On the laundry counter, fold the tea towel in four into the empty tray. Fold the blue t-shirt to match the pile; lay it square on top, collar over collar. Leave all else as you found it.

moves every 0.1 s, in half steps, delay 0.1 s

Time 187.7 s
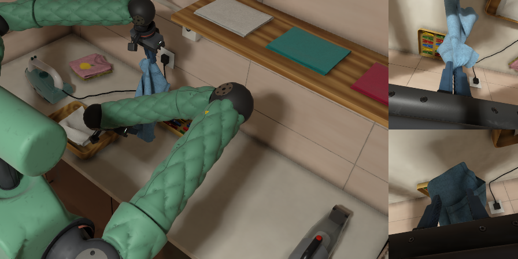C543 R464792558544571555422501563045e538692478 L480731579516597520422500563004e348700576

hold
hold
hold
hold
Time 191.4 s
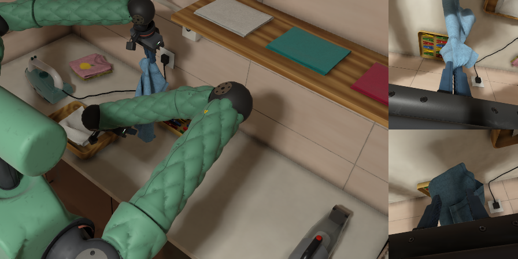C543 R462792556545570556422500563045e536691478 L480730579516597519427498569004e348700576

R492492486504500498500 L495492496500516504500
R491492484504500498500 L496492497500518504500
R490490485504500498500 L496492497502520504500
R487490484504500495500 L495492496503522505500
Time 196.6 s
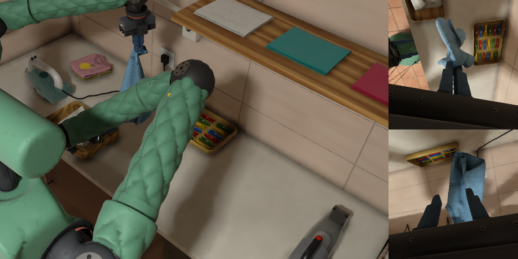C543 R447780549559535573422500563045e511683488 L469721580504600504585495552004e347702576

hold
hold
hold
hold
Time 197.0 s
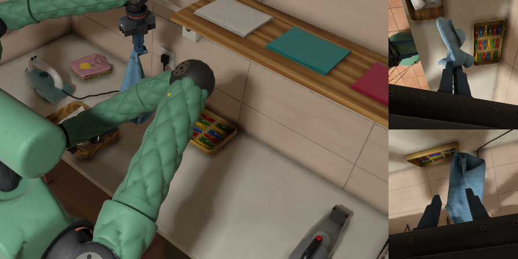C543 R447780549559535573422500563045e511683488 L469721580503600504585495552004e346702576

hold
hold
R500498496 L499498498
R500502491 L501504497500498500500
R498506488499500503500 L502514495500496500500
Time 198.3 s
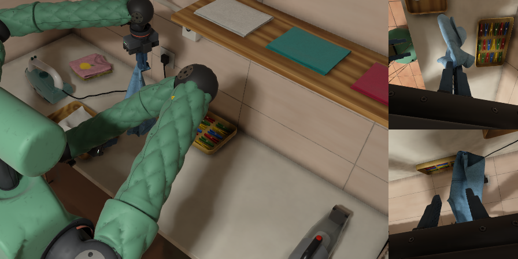C543 R449788537557542571422500563045e515688488 L473735572503600503584496553004e349706577

R531518449497500504500 L526502427499526503500
R536518449496500502500 L529502419496530502500
R537516450496500502500 L527502419496530502500
R533512460495500503500 L522500431499528503500e539502504
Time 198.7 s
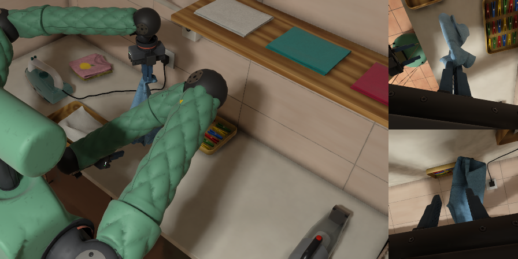C543 R456793527556545570422500563045e522689485 L479737556502600501594498534004e358706578

R528508467 L519498442499528503500e538498502
R519502476499500503500 L514498458496528502500e524504503
R514500483 L510498472498530501500
R513498486 L507496483500530500500
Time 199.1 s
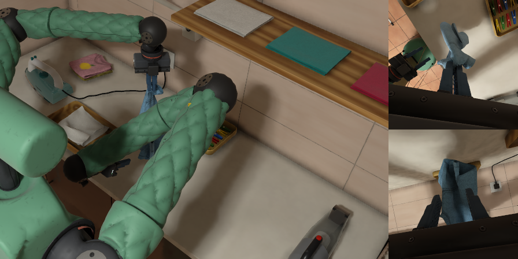C543 R461794522555547569422499563045e527689483 L482737546500600500599499513004e363705578

R511498487 L508496485500530500500
R510496490 L509496484500530500500
R510496490 L509496484500530500500
R510496490 L508496485500530500500
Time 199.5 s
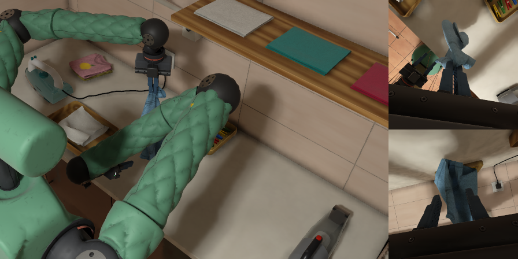C543 R463794520555547569422499563045e529688482 L484737544501600500599499490004e366707579

R508498489 L507496487500530500500
R506498490 L505496488500530500500
R507498492 L505496488500530500500e512506501
R505496493 L504496491500530500500e507504501
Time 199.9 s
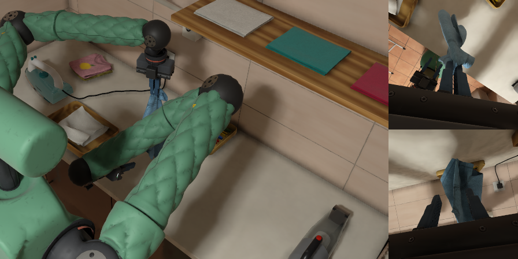C543 R465794519555547569422499563045e530688481 L485737542500600500594500467004e368707579

R505496493 L504496491500530500500
R503498494 L502496492500526500500
R502498495 L502498492502524499500
R502498495 L502498495502520499500
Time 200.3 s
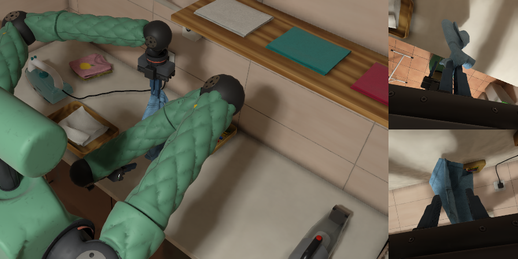C543 R466794518555547569422499563045e531688480 L486737541501600500586499448004e369708579

L502496495500518500500
L502496495500514500500
L500498496500510500500
L500498496500508500500
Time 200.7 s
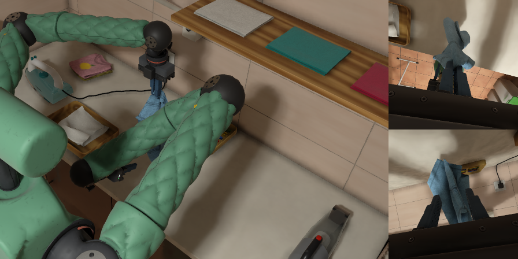C543 R466794518555547569422499563045e531688480 L486737541501600500579499439004e370709579

hold
hold
hold
hold
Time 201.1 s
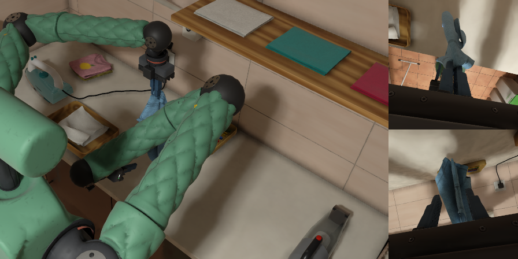C543 R466794518555547569422499563045e531688480 L486737541501600500578499438004e370709579

hold
L502496495
hold
hold
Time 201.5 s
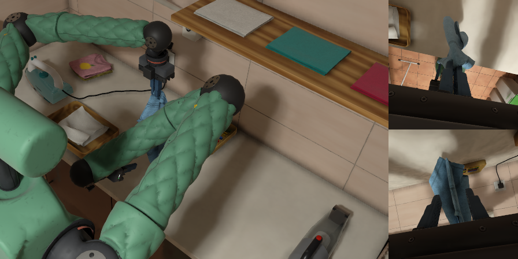C543 R466794518555547569422499563045e531688480 L486737541501600500578499438004e370709579

L500496496
hold
hold
hold
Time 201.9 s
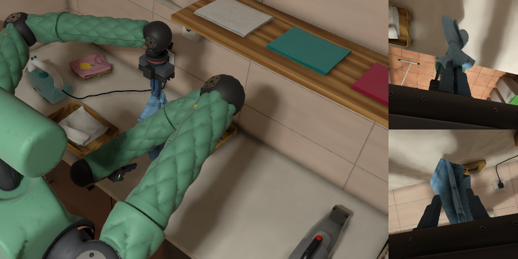C543 R466794518555547569422499563045e531688480 L486737541501600500578499438004e370709579

hold
hold
hold
hold
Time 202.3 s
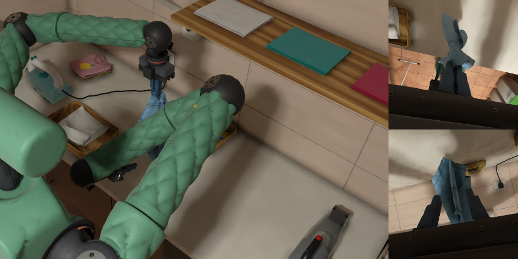C543 R466794518555547569422499563045e531688480 L486737541501600500578499438004e370709579

hold
hold
hold
hold
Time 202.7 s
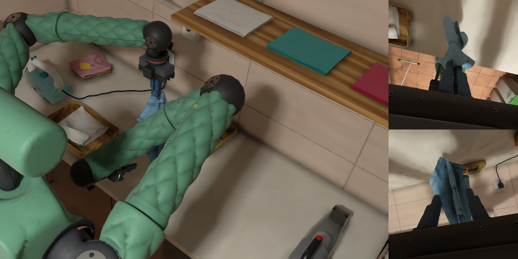C543 R466794518555547569422499563045e531688480 L486737541501600500578499438004e370709579

hold
hold
hold
hold
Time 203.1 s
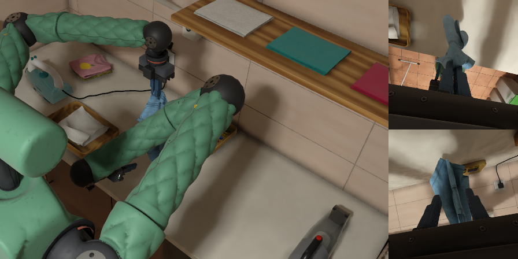C543 R466794518555547569422499563045e531688480 L486737541501600500578499438004e370709579

hold
hold
hold
hold
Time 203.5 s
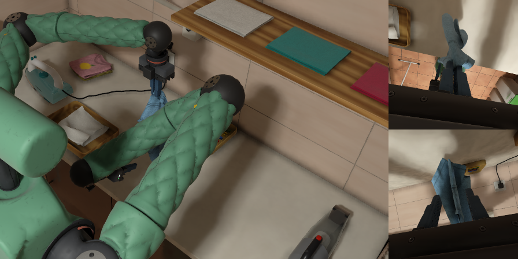C543 R466794518555547569422499563045e531688480 L486737541501600500578499438004e370709579

hold
hold
hold
hold
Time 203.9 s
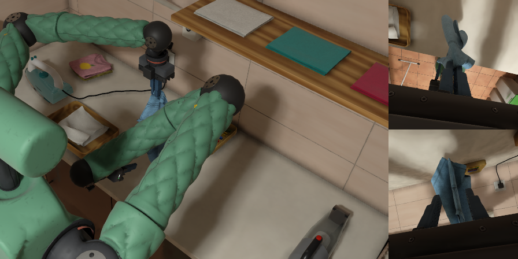C543 R466794518555547569422499563045e531688480 L486737541501600500578499438004e370709579

hold
hold
hold
hold
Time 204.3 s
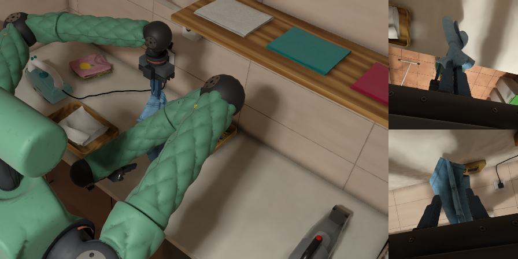C543 R466794518555547569422499563045e531688480 L486737541501600500578499438004e370709579

hold
hold
hold
hold
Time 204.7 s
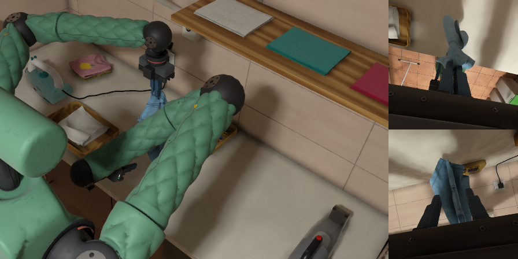C543 R466794518555547569422499563045e531688480 L486737541501600500578499438004e370709579

hold
hold
hold
hold
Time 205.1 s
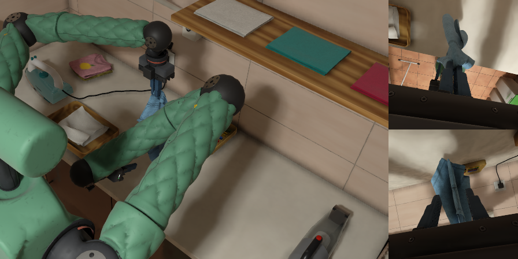C543 R466794518555547569422499563045e531688480 L486737541501600500578499438004e370709579

hold
hold
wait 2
R504496503500500500489
R508494507
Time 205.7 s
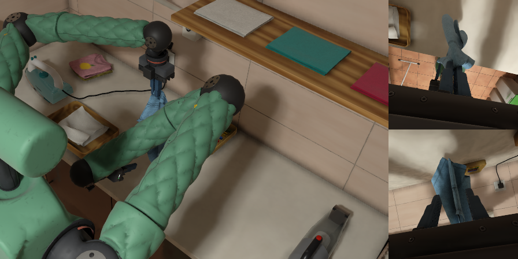C543 R466794518555547569422499563045e531687480 L486737541501600500578499438004e370709579

R517492514503500496500
R523492522504500495500
R527492529505500497500
R528492530507500496500
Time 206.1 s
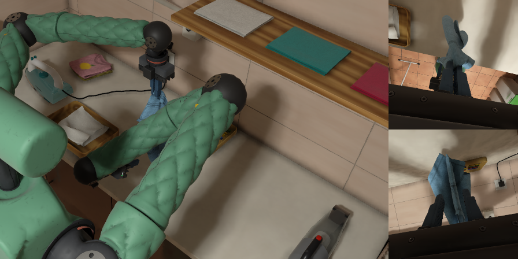C543 R470793523556544570422500563034e533685478 L486737541501600500578499438004e370709579

R529496532506500494500e514504492
R529498532
R528502530504500498500
R528504530
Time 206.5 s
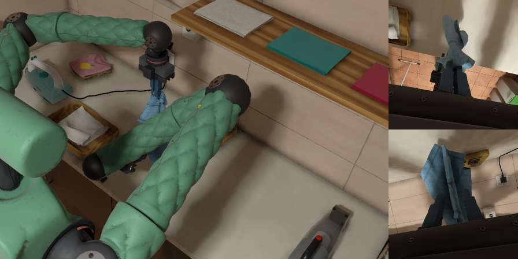C543 R477793530557540571422500563034e535685476 L486737541501600500578499438004e370709579

R524508528504500498500
R522508524
R516506516502500499500
R512504509
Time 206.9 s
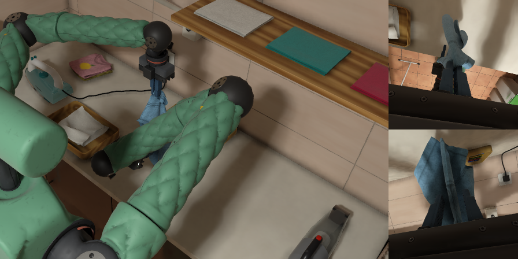C543 R482795537558538572422500563034e536686476 L486737541501600500578499438004e370709579

hold
R501498497
hold
hold
R501496497500500500466
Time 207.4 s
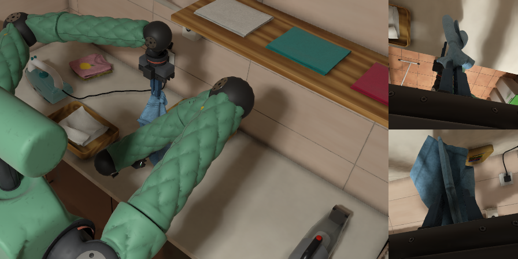C543 R483796538558538572422500563034e536686476 L486737541501600500578499438004e370709579

hold
hold
hold
hold
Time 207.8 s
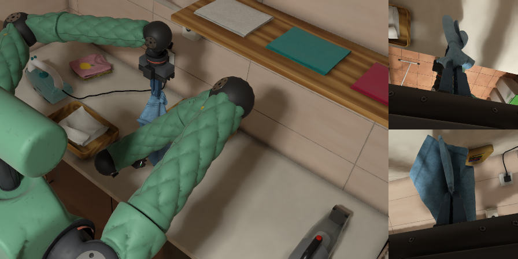C543 R483796538558538572422500563002e537686476 L486737541501600500578499438004e370709579

hold
hold
hold
hold
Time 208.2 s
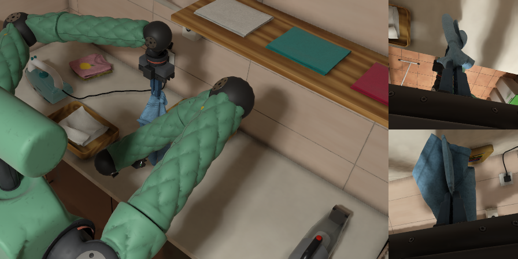C543 R483796538558538572422500563002e537686476 L486737541501600500578499438004e370709579

hold
hold
hold
hold
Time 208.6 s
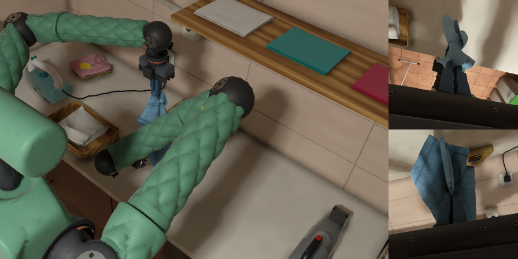C543 R483796538558538572422500563002e537686476 L486737541501600500578499438004e370709579

hold
R499496494
R497496490498500501500 L503496496
R494494485496500505500 L504494495
R492490477494500506500 L507494496
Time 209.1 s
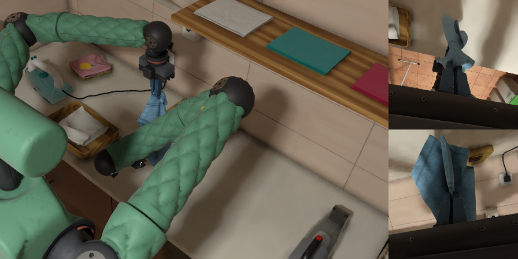C543 R482796537558539572422500563002e537685475 L486737541501600500578499438004e370709579

R491486471492500507500 L509492495
R489484467489500508500 L513492495
R490484460488500511500 L518494495
R491480455484500513500 L519496494
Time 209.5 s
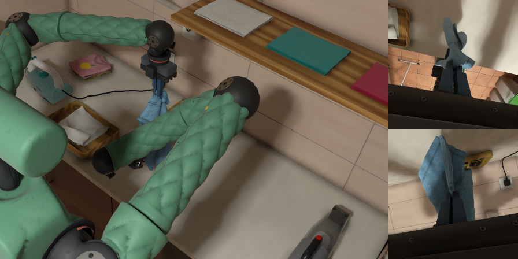C543 R480793531555547569422500563002e541682471 L489736541501600500578499438004e373709579

R493476449483500514500 L526496493
R496472447481502515500 L532496492e533498498
R503472446480502518500 L538498491502502499500
R507470446480500518500 L543500491505502497500
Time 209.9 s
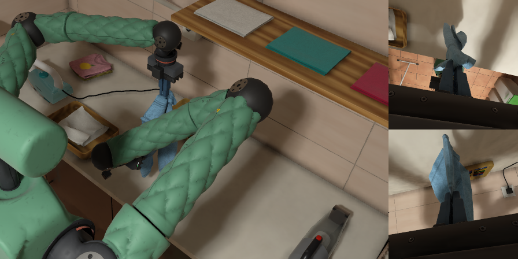C543 R479788520549562561422500563002e550676461 L495736540501600500578499438004e380707578

R513470445479500516500 L549504489505500497500
R518468445477500517500 L553508489504500495500
R521468446478500519500 L557512487504500495500
R526468452480500518500 L559512486506500494500
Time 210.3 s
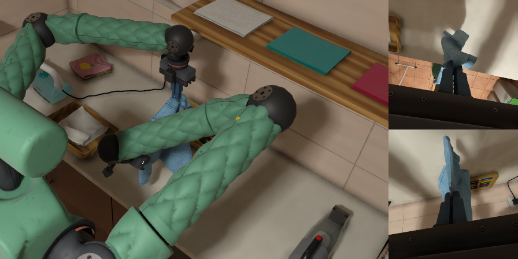C543 R483782509540577550422500563002e561671444 L506738538503600503578499437004e390708577

R532468458481500515500 L556512486506500494500e552502490
R535466460481500515500e551488409 L557512487506500494500
R539466463483500514500e548492408 L559512486508500493500
R540466465483502514500e544498410 L558514485508500493500
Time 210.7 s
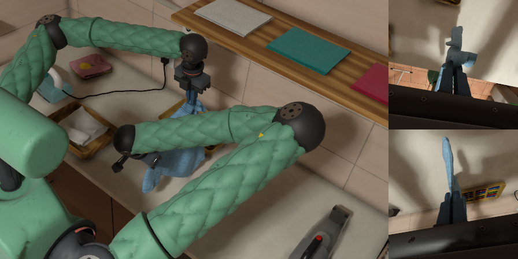C543 R490775500530587538422500563002e572667425 L519741536507600507578499437004e400707575

R540470465483502514500e542508414 L559516486506500494500
R540470469483500514500e539512417 L558518489506500494500
R538476470483500514500e535516426 L553520489506500494500
R537480471484500513500 L553520489506500494500
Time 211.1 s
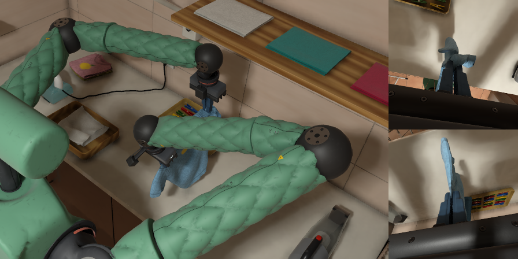C543 R499769493520594526422499563002e580667405 L532746534510599512578500437004e412708572

R537482476485500510500 L550522491504500495500
R540482481485500510500 L548526492505500497500
R542484484485500510500 L546528493
R543486486485500510500e519524460 L546530493503500496500
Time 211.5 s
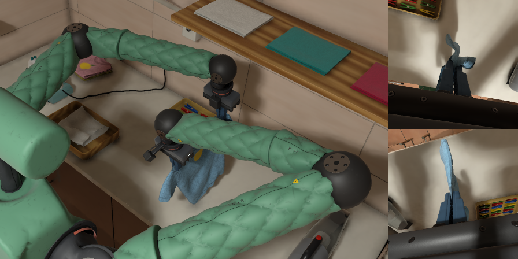C543 R509765488511598515422499563002e585671392 L544752532512598516578500438004e422711569

R537488489487500509500e515520469 L542530493504500495500
R531490495489500508500e512520480 L534526495504500495500
R528492496490502507500 L528522496
R523492497491502505500 L521518498503502496500
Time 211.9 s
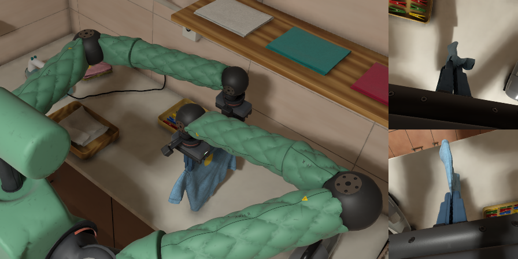C543 R518764486504600506422499563002e587674385 L554759531514597518578500438004e428714566

R517494498493500504500 L519516497
R512496498493500504500 L512512498
R508498498 L508506498
R504498500498500501500 L504502498
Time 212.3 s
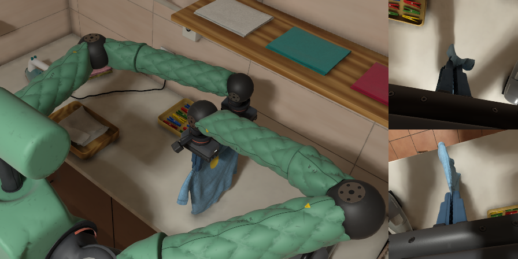C543 R522763485500600500423500563002e588676383 L558762530515597518578500437004e431716565

hold
L497496499
hold
hold
